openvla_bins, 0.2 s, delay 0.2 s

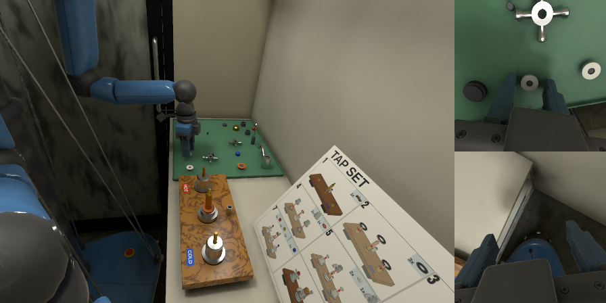R -133 280 239, 8 91 42, -66 36 -66, 94. L -146 -5 840, -4 84 55, -20 53 -82, 38. Base. Camera 511, 11 -82 -56

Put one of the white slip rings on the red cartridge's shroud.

128 128 128 128 128 128 255 128 128 128 128 126 128 42 128 128 128
